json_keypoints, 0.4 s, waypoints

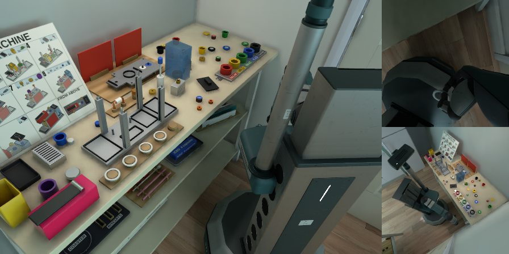R 310 -50 365, -94 25 -25, 24 -6 -97, 0, tips 18 38 106, 20 52 108, 6 45 63. Base. Camera -626 501 1471, 74 -11 -66, -9 -99 7
{"arm": {"points": [422.9, -79.7, 394.7, 308.0, -49.5, 375.0, 312.8, -50.8, 355.6], "thumb": [17.8, 37.7, 105.9], "index": [19.6, 51.5, 107.6], "middle": [6.4, 44.5, 62.9]}, "base": [0.0, 0.0, 0.000]}

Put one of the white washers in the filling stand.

{"arm": {"points": [423.1, -79.8, 429.5, 308.2, -49.5, 409.9, 312.9, -50.8, 390.5], "thumb": [17.7, 40.7, 104.4], "index": [20.2, 47.8, 105.5], "middle": [6.5, 44.6, 62.9]}}
